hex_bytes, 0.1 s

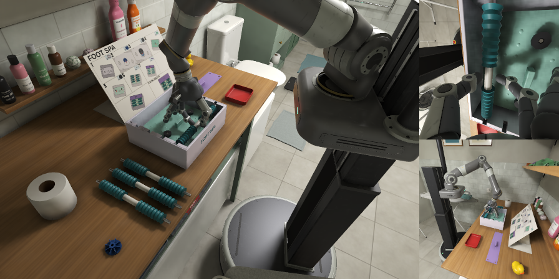R -13 632 753, 27 95 -15, -83 31 46, 28, tips 0 -27 176, 30 125 157, 0 24 178, -30 124 157. Base. Camera 731, 4 69 72, 100 -6 0

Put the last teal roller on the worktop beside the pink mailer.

800800800800800800D09800800800800800800800800800800800800800800800
